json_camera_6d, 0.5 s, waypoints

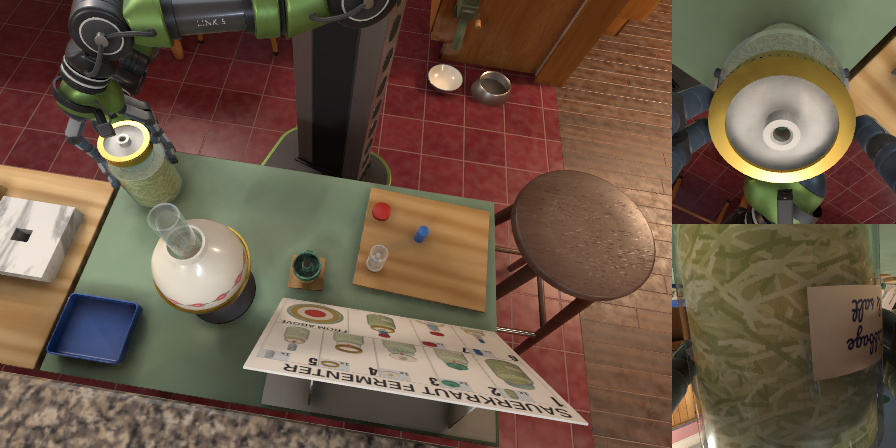R -388 -113 790, 48 88 1, 85 -47 26, 100, tips 0 -58 145, 12 59 147, -12 59 147. L -381 -147 703, -6 41 91, -90 38 -23, 86, tips 0 52 145, 12 -51 146, -12 -52 146. Base. Camera 1534, 6 -41 -91
{"right": {"position": [-0.388, -0.113, 0.790], "rotation": [-0.230, 0.117, 0.966, 0.846, -0.466, 0.258], "gripper": 0.100, "thumb": [0.000, -0.058, 0.145], "index": [0.012, 0.059, 0.147], "middle": [-0.012, 0.059, 0.147]}, "left": {"position": [-0.381, -0.147, 0.703], "rotation": [0.435, 0.829, -0.350, -0.899, 0.376, -0.225], "gripper": 0.086, "thumb": [0.000, 0.052, 0.145], "index": [0.012, -0.051, 0.146], "middle": [-0.012, -0.052, 0.146]}, "base": [0.000, 0.000, 0.000]}

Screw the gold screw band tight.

{"right": {"position": [-0.389, -0.114, 0.790], "rotation": [-0.239, 0.117, 0.964, 0.846, -0.463, 0.266], "gripper": 0.085, "thumb": [0.000, -0.024, 0.144], "index": [0.012, 0.031, 0.147], "middle": [-0.012, 0.030, 0.147]}, "left": {"position": [-0.381, -0.148, 0.703], "rotation": [0.992, 0.125, 0.003, -0.113, 0.903, -0.414], "gripper": 0.100, "thumb": [0.000, 0.058, 0.145], "index": [0.012, -0.057, 0.146], "middle": [-0.012, -0.058, 0.146]}, "base": [0.000, 0.000, 0.000]}
